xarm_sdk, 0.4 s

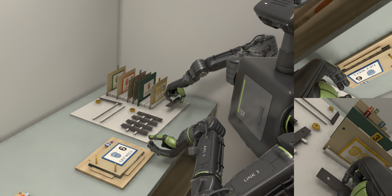R 175 -539 889, -1 0 -100, 75 -66 -1, 9, tips 18 30 107, 18 62 109, 6 45 65, -10 41 58, -22 41 52. L 358 -141 940, 83 -56 -1, 7 9 99, 15, tips 15 -32 125, 24 -62 125, 7 -61 125, -10 -40 66, -22 -40 59. Base. Camera 567 738 1528, -18 -89 -42, -98 17 7
right.set_servo_cartesian([175.1, -539.2, 889.3, -179.5, 0.3, 48.8])
right.set_gripper_position(76)
right.move_thumb(18.3, 29.9, 106.7)
right.move_index(18.0, 62.3, 108.6)
right.move_middle(6.2, 44.5, 64.7)
right.move_ring(-10.4, 41.5, 57.6)
right.move_little(-21.7, 40.9, 52.2)
left.set_servo_cartesian([358.3, -141.1, 939.5, 90.3, 6.5, 55.9])
left.set_gripper_position(130)
left.move_thumb(15.3, -31.9, 124.7)
left.move_index(23.8, -61.7, 125.3)
left.move_middle(6.8, -61.3, 125.4)
left.move_ring(-9.5, -40.1, 66.0)
left.move_little(-21.5, -39.5, 59.0)
base.move(0.0, 0.0, 0.0)

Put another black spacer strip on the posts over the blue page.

right.set_servo_cartesian([243.3, -461.7, 912.1, -179.7, 0.1, 69.5])
right.set_gripper_position(0)
right.move_thumb(18.4, 32.7, 105.3)
right.move_index(18.2, 57.4, 105.8)
right.move_middle(6.2, 44.6, 64.7)
right.move_ring(-10.6, 41.7, 57.5)
right.move_little(-21.0, 40.1, 52.7)
left.set_servo_cartesian([358.4, -141.0, 938.7, 90.4, 6.6, 55.9])
left.move_thumb(15.3, -32.0, 124.7)
left.move_index(23.6, -62.2, 125.3)
left.move_middle(6.8, -61.1, 124.8)
left.move_ring(-9.6, -40.3, 65.7)
left.move_little(-21.4, -39.5, 58.7)
